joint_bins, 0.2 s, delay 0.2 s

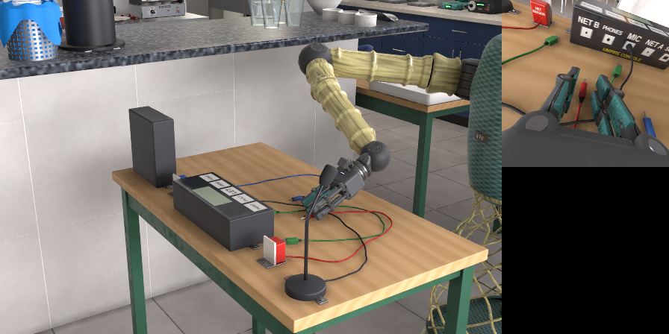R joints 99 28 63 122 19 73 108, 750 43 31, 87 17 -47, 19 -98 -1, 31. Torso joints 525. Base. Camera 1418 1517 731, -30 -89 -34, -95 32 -1

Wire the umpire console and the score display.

128 128 128 128 128 128 128 0 128 128 128 128
